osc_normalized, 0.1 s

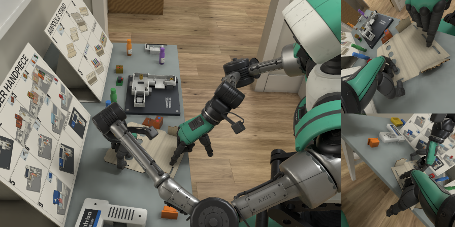R 426 98 16, -6 -2 -100, 84 54 -6, 72, tips 15 -13 123, 15 105 124, 6 44 74, -10 40 66, -22 39 60. L 603 163 2, 0 20 -98, -3 98 20, 17, tips 17 -24 107, 17 -69 108, 6 -43 74, -10 -40 66, -21 -39 60. Base. Camera 346 774 723, 17 -76 -63, -96 -27 6

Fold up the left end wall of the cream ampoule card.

[0.001, 0.000, 0.012, 0.000, 0.000, 0.000, -0.20, 0.000, 0.000, 0.000, 0.000, 0.000, 0.000, 0.000, 0.000, 0.000, 0.000, 0.000, 0.000, 0.000, 0.000, 0.000, 0.003, 0.027, 0.002, 0.000, 0.000, 0.000, 0.61, 0.000, 0.000, 0.000, 0.000, 0.000, 0.000, 0.000, 0.000, 0.000, 0.000, 0.000, 0.000, 0.000, 0.000, 0.000, 0.000, 0.000, 0.000]
